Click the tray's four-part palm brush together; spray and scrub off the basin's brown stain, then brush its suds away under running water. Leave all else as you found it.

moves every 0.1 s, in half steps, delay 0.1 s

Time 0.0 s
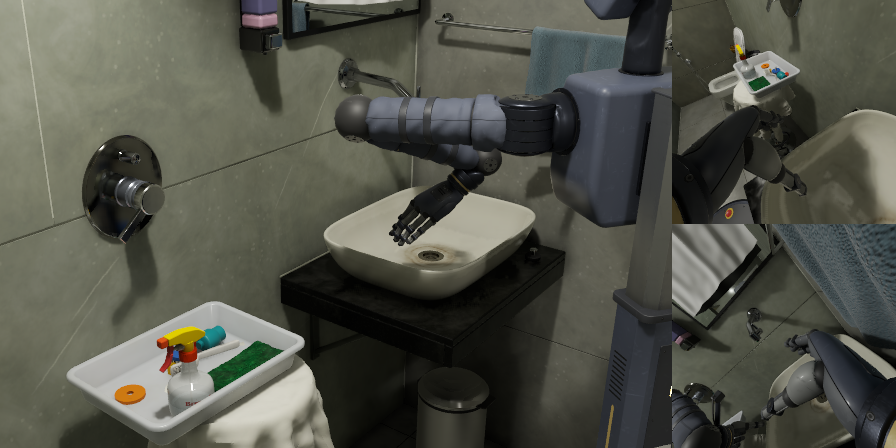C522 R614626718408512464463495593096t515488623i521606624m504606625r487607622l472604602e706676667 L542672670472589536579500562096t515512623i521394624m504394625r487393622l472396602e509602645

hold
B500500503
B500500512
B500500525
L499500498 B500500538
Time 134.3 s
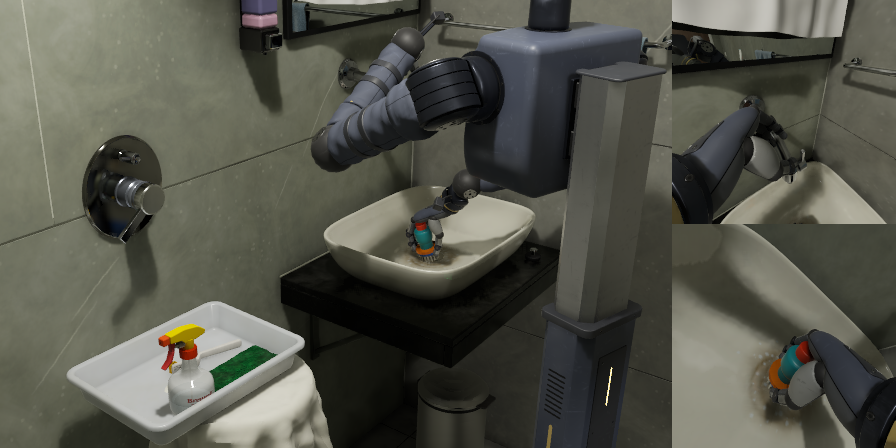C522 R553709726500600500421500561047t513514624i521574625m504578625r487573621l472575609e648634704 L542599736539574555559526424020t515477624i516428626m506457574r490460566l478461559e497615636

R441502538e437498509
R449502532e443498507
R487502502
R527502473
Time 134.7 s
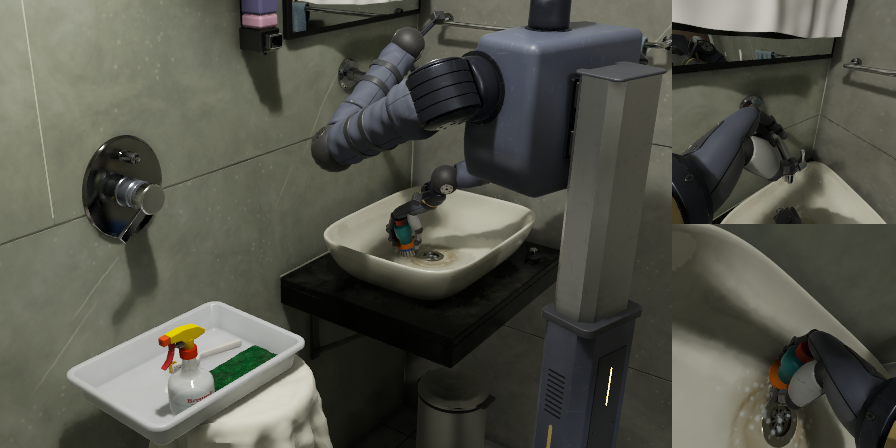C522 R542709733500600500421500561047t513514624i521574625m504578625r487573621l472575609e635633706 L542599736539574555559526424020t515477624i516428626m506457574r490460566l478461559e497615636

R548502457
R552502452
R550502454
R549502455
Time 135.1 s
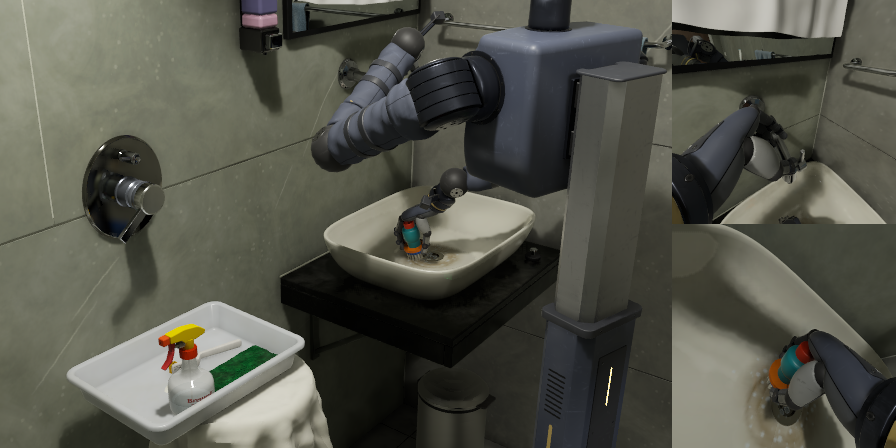C522 R548709726500600500421500561047t513515624i521574625m504578625r487573621l472575609e643635703 L542599736539574555559526424020t515477624i516428626m506457574r490460566l478461559e497615636

R549502455
R549502452e549496486
R550502454e547494486
R542502459e539496486
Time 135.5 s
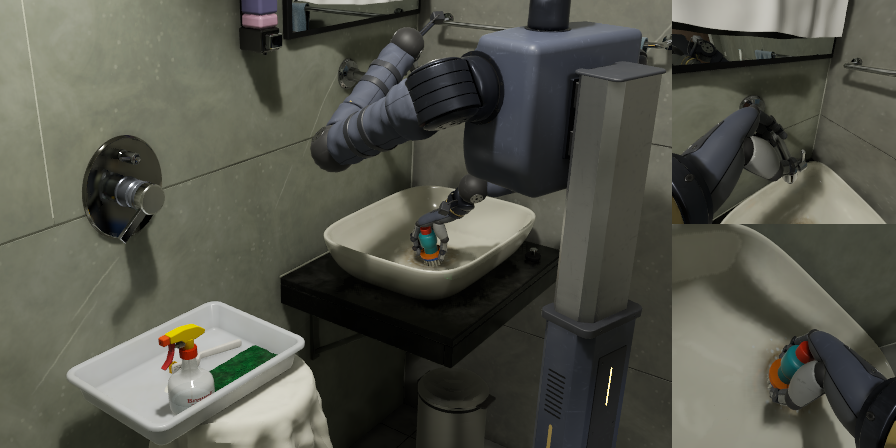C522 R558709716499600500421500561047t513515624i521574625m504578625r487573621l472575609e654635700 L542599736539574555559526424020t515477624i516428626m506457574r490460566l478461559e497615636

R505502489e503502498
R465502520e465506510
R443502537e445508516
R438502540i499488498m501492498r501496499e439506515
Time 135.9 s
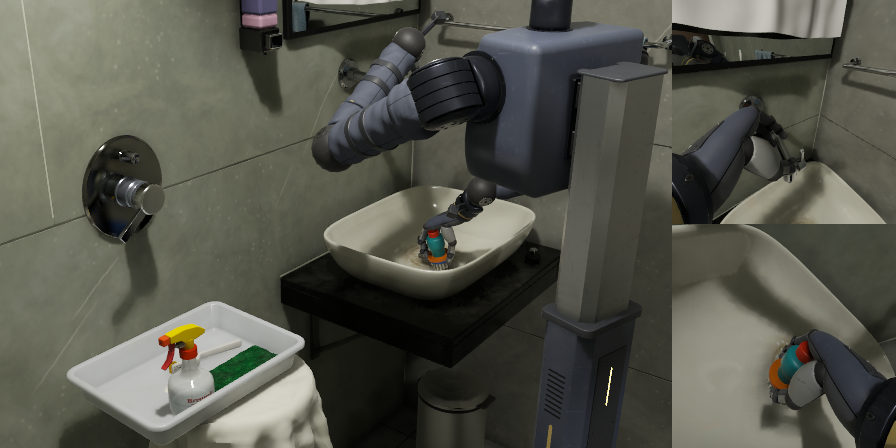C522 R559709714500600500421500561047t513515624i521574625m504578625r487573621l472575609e655635699 L543599736539574555559526424020t515477624i516428626m506457574r490460566l478461559e497615636

R439502542e438502513
R441502541e437500512
R442502540e435500510
R448502533e444498508
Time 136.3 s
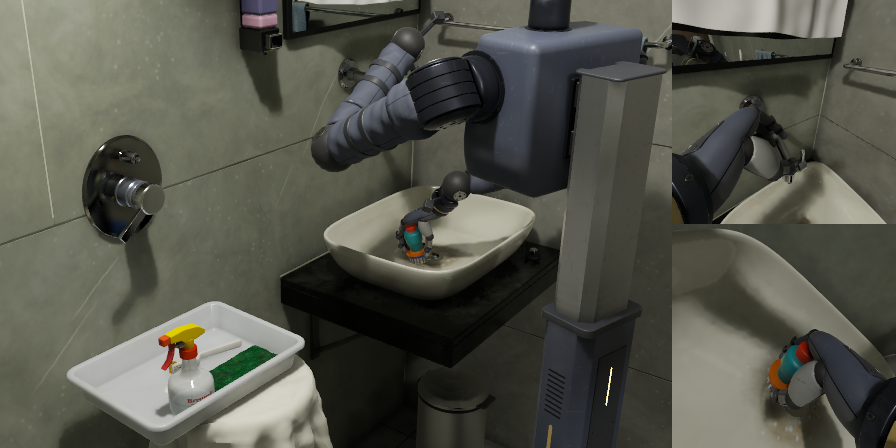C522 R546709722500600500421500561047t513514624i521574625m504578625r488573621l472575609e642636702 L542599736539574555559526424020t515477624i516428626m506457574r490460566l478461559e497615636

R485502506
R527502473
R553502457
R555502453
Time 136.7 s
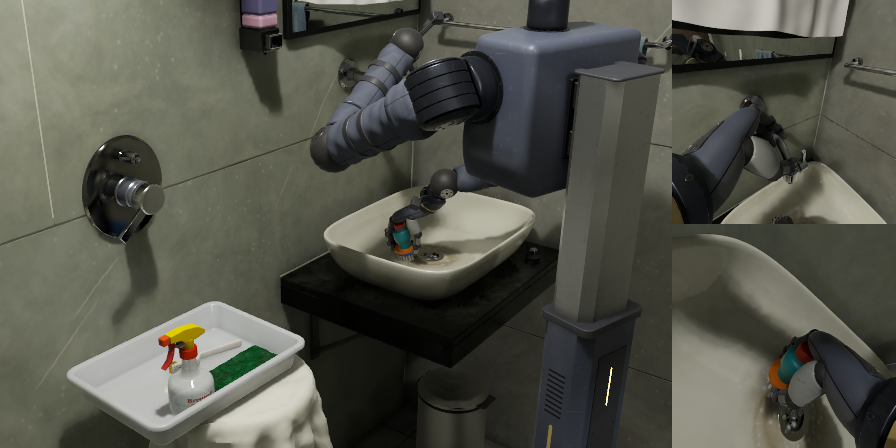C522 R542709724500600500421500561047t513515624i521574625m504578625r488573621l472575609e638636703 L542600736539574555559526424020t515477624i516428626m506457574r490460566l478461559e497615636

R553502454
R551502455
R551502455
R545502460e542496489
